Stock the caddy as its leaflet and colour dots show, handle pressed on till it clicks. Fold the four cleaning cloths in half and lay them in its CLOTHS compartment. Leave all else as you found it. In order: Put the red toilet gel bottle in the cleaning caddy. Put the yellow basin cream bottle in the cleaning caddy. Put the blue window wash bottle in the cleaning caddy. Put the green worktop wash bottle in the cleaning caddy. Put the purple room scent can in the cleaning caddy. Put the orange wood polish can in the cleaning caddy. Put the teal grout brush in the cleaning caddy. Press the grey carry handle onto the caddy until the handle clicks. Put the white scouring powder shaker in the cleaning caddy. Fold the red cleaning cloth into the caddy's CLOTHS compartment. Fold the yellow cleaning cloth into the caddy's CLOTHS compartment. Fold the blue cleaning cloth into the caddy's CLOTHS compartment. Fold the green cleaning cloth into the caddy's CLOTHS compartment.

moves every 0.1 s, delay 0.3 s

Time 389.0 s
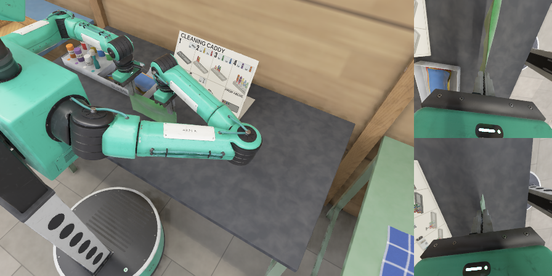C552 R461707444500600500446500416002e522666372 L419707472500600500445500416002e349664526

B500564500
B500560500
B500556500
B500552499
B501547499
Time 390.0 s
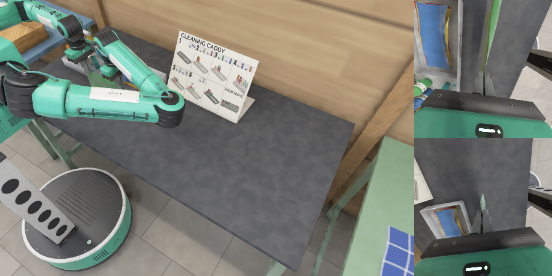C552 R408707478501600500445500416002e468666406 L365707506500600499445500416002e295664562

B500509500
hold
hold
hold
hold
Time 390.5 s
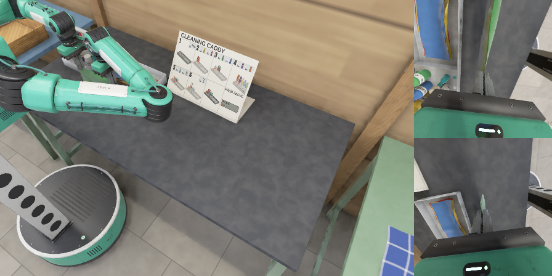C552 R400707483501600500445500416002e458666413 L357707511500600499445500416002e286664568

hold
hold
hold
R500499503 L500499502
R502499507501500499500 L502499507501500499500
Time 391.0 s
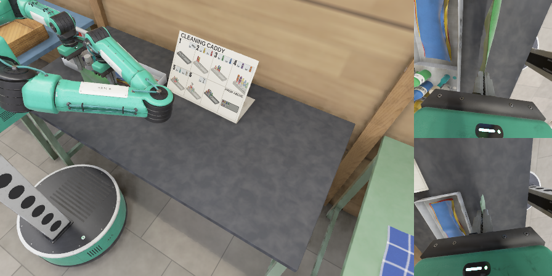C552 R401707483500600500445500416002e458666413 L358707511500600500445500416002e286664568

R505498513502500498500 L505499513502500498500
R507498518503500498500 L508499518503500498500
R509498521504500498500 L510498522504500498500
R511498523504500498500 L510498523504500498500
R511498524504500497500 L510498524504499497500
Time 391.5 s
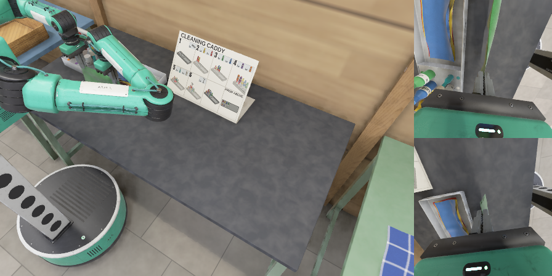C552 R403707487502600502445502416002e458666414 L360707515501600501445502417002e285664568

R511498525504499497500 L511498525504499497500
R511498525504499497500 L511498525504500497500
R511498524504500497500 L511499524504500498500
R511498524504500497500 L510499524504500498500
R511498524504500498500 L510498524504500497500
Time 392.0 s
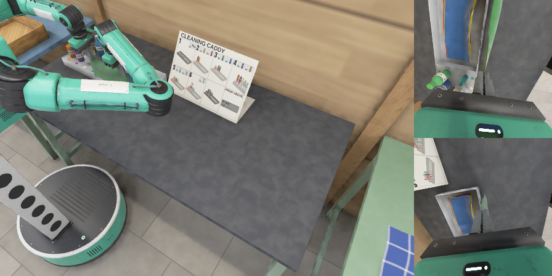C552 R410706500506599508446510416002e457666420 L367706528506599508446510417002e284661569

R510498525505500498500 L510498524504500497500
R510498525505500497500 L511498524504500497500
R511498524504499497500 L511498524504500497500
R511498524504499497500 L511498524505499497500
R511498524505500497500 L511499524505499497500e503494500
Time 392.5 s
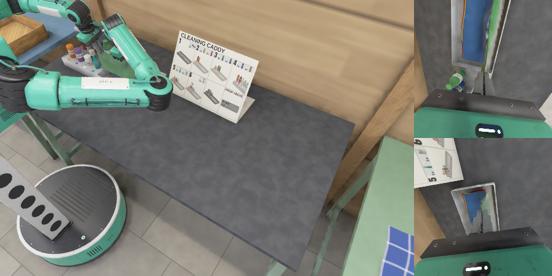C552 R417706514510598516447519418002e456667426 L374706542510598515446518418002e283659569

R511498523505500497500 L511499523505500497500
R511499521505500497500 L511500521505500497500
R511500520506500496500 L511501520506500496500
R511501520507500496500 L511501520506500496500
R511501520507500496500 L511501519506500496500
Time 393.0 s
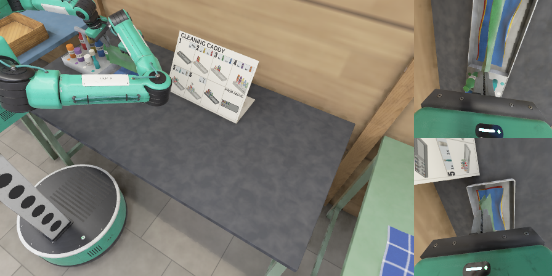C552 R424705527515596523448528419002e455667432 L381706555515596523448527419002e284657570

R511502519506500496500 L511502519507500496500
R511503519506500496500 L511503519507500496500
R508506516506500497500 L509506516505500497500
R506510512505500497500 L506510512504500497500
R503510506 L503510506
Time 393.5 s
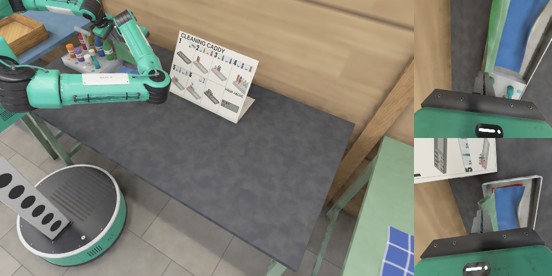C552 R431707538522592533451540423002e454668435 L388707566521592534450540423002e285657569

R500508502 L500508502
R499503500 L499504500
hold
hold
hold
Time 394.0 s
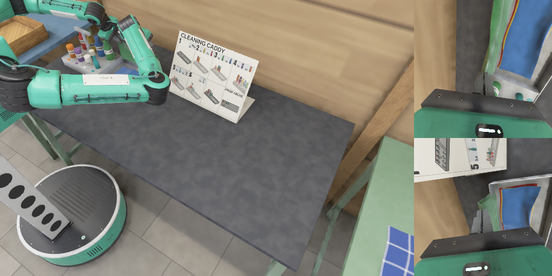C552 R434712543525589538452546425002e453670436 L391712571524589538452545425002e286660568

hold
hold
L498499500
hold
hold
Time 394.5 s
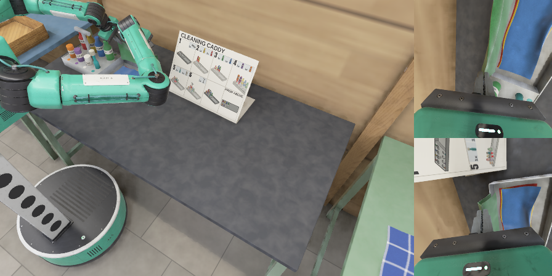C552 R434712543525589538452546425002e453670436 L391712571524589538452545425002e286660568

hold
hold
hold
hold
hold
hold
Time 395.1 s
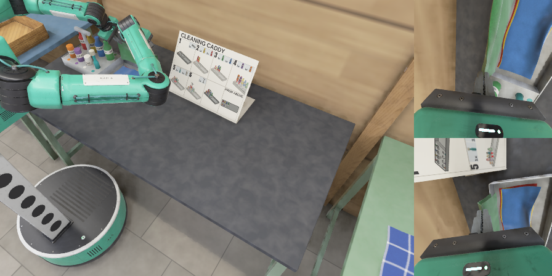C552 R434712543525589538452546425002e453670436 L391712571524589538452545425002e286660568

R499502500 L499501499
R499506500 L499505499
R499511499 L499511500
R499515499 L498516500
R498519498 L497519498e501509498
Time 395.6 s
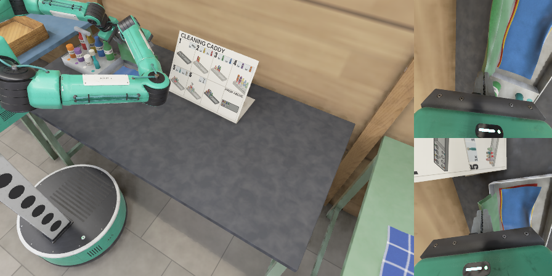C552 R434713543525589538452546425002e452671436 L391713571524589538452545425002e286660568

R497520496 L497520495501501499500e501509498
R494518491 L494518491
R492516487 L491516487500500500500
R490514484 L490514485
R489514484 L489513483
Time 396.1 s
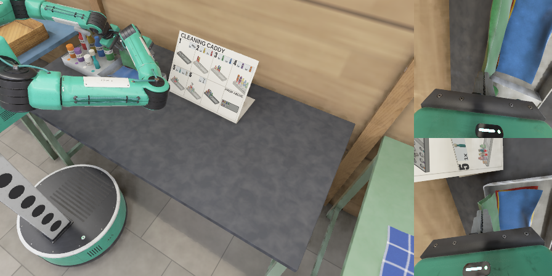C552 R433723542525589538452545425002e452675435 L390723569525589538451545425002e286665568

R489513484 L489513483
R490513484 L489513484
R490513484 L489513484
R489513484 L489513484
R489513484 L490513484
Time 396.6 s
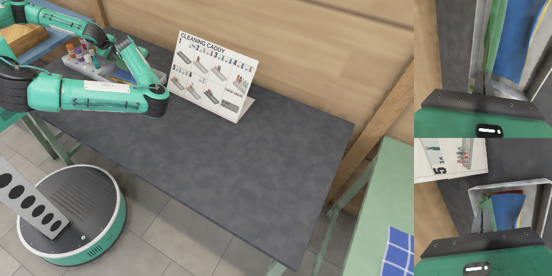C552 R428731534525589538452546425002e452679429 L385731561525589538452545425002e283670567

R490513484 L489513484e499507498
R490513484e500503492 L489513484e497506499
R489512484 L490512484
R490512485 L490512486
R492511487 L491511487
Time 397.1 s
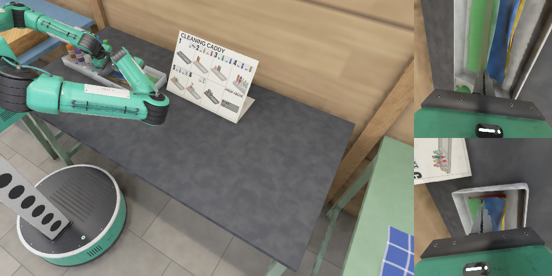C552 R423739525525589538452546425002e451682424 L379739553525589538452545425002e281675566

R494507491 L494507490
R495504494 L496504494
R497501497 L497502497
hold
hold
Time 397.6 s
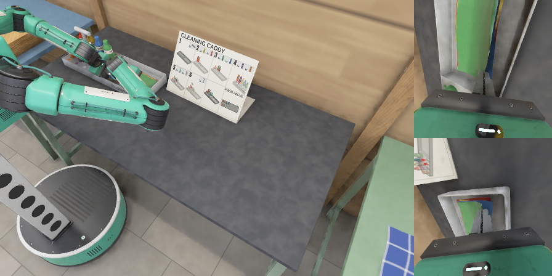C552 R418745519525589538452546425002e451684419 L375745547525589538452545425002e279679565

hold
R499499499500500500519 L499499499500500500519
hold
hold
R499499500
hold
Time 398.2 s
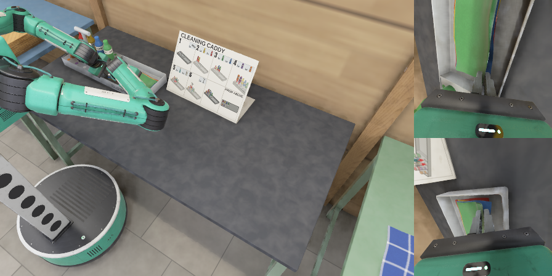C552 R418745519525589538452546425017e451685419 L375745546524589538452545425017e279679565

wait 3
R498495498 L498495498
R496491495 L496491496
R495485492 L494484492
R493479489 L493479489
R494475487498500501500 L494475487498500501500
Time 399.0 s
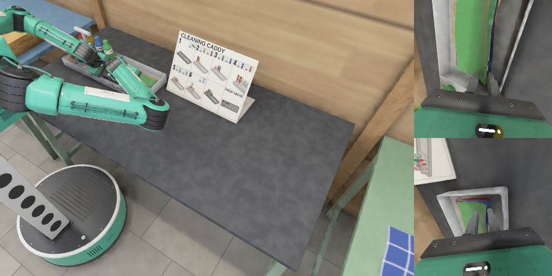C552 R418744518525589538452546425021e451684419 L375744546524589538451545425021e279679565

R495473486496500502500 L495473487496500502500
R496474487495500503500 L496474487495500503500
R496475487494500504500 L497475487495500504500e506485504
R496477485494500504500 L497477486494500504500e508487502
R496479484494500504500 L496479483493500504500
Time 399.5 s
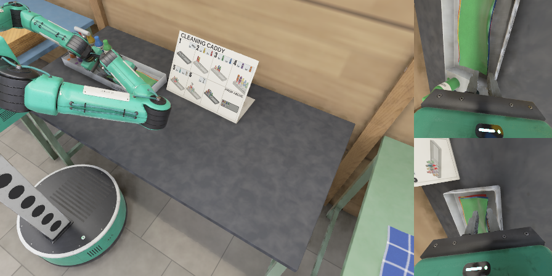C552 R415732512523591535451542423021e453680416 L372732539523591534451541423021e279675567

R494482481493500504500 L494482481493500504500
R493485479492500504500 L493485480493500504500
R493486479493500504500 L493487479493500504500
R493486479493500504500 L493487478493500504500
R493487478492500504500 L493487478493500505500
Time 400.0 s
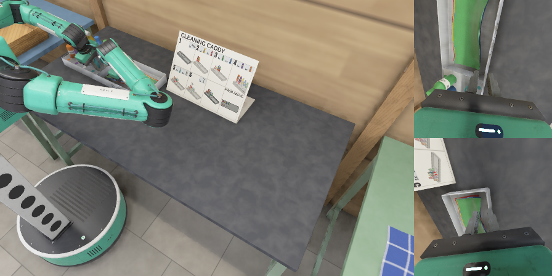C552 R413721503515596524448528419021e456673414 L369721530515596523448528419021e282670567

R493487478493500504500 L493486478493500505500
R493487479493500504500 L493487479493500504500
R493486479493500504500 L493487479493500504500
R493487481493500504500 L493488480494500504500
R494489482494501503500 L494489482495500504500
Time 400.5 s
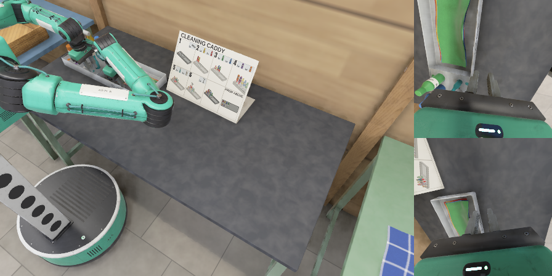C552 R409714491508599511447514416021e457669410 L366714519507599510446512417021e287669566

R495492487495500503500 L495492487496499503500
R497495492497500502500 L496494492497499501500
R498497497 L497497496498500500500
R498498499 L498499499
hold
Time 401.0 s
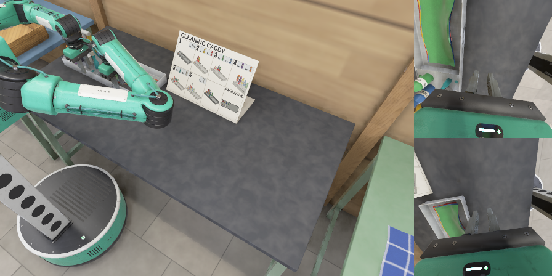C552 R406709482501600501446501416021e458666407 L363708510500600501446501416021e290669565

hold
R498499498500500500540 L499499498500500500540
R498498496500500500540 L498498496500500500540
R497496492500500500540 L497496492500500500540e503492501
R496495489500500500540 L496495490500500500540e504487502
R495494487500500500540 L495494488500500500540e505484502
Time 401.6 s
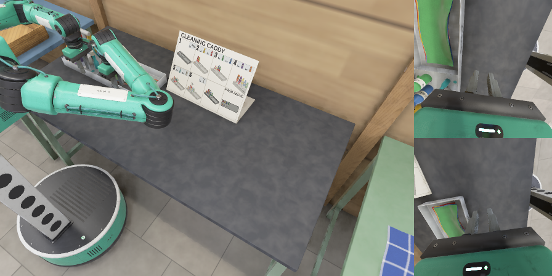C552 R406708481500600500446500416021e458666406 L363708509500600500446500416031e290669565

R495494487500500500528 L495494486500500500526e507488500
R495493487 L495493486
R496494486e500493492 L495494486
R495494487e500493493 L495494487
R495495489 L496495489
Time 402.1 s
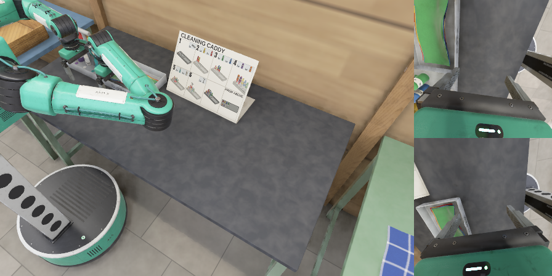C552 R405706476500600501446501416110e458664402 L361706503500600500446500416110e293663565

R496496492 L497496492
R498497495 L497497495
L498498497
R498499499
hold
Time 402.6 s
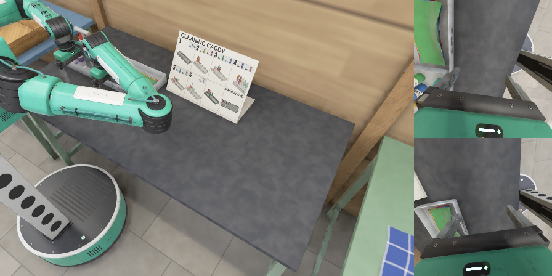C552 R403703470500600501446501416110e459661398 L360703497500600500446500416110e297662564

hold
hold
hold
hold
R498499499
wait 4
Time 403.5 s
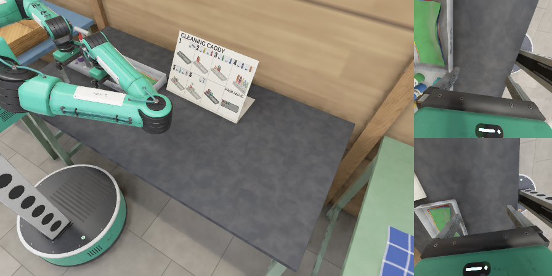C552 R402703469500600500446500416110e459661397 L359703497500600500446500416110e297662564

hold
hold
hold
hold
hold
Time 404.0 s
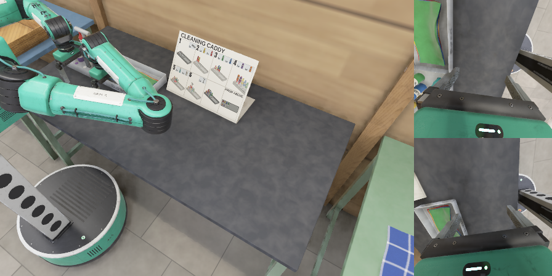C552 R402703469500600500446500416110e459661397 L359703497500600500446500416110e297662564

hold
hold
hold
hold
hold
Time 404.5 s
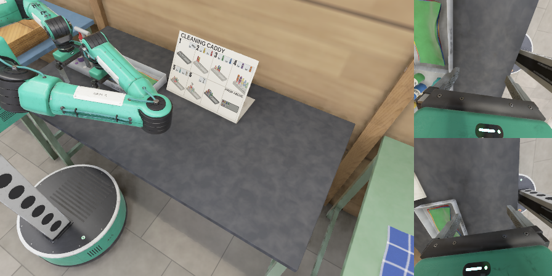C552 R402703469500600500446500416110e459661397 L359703497500600500446500416110e297662564

done
